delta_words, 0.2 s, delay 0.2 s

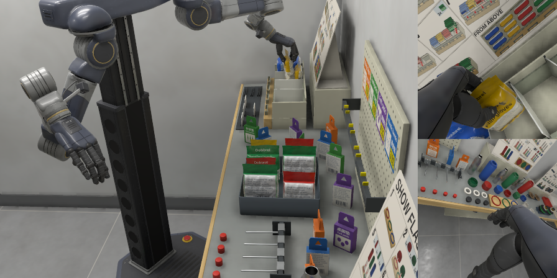R -350 600 995, -1 100 -1, 76 0 -64, 96, tips 15 -12 123, 21 106 124, 4 106 125, -13 107 122, -28 104 102. L 290 719 1967, 17 98 -4, -96 18 21, 7, tips 15 -35 124, 21 -58 125, 4 -57 125, -12 -54 122, -28 -54 109. Base. Camera 1708, -4 48 88, 100 9 0

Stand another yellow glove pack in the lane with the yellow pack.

R right 0t500500500 L left 2 up 37 tipaway 0 close 7t500494498i500504499m500502499r500501499l500500500 B500500500
